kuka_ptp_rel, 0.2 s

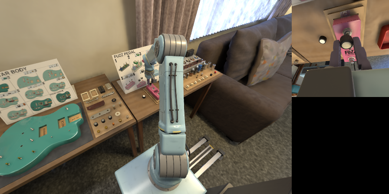R joints 33 39 11 92 -25 59 -35, 560 -238 889, -1 1 -100, 1 -100 -1, 24. Torso joints 461. Camera 7 141 1449, 58 -37 -73, -54 -84 0

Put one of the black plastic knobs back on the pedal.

PTP_REL {A1 0.38, A2 0.20, A3 -0.05, A4 -0.39, A5 -0.03, A6 0.21, A7 -0.55}
GRIP(15.5)
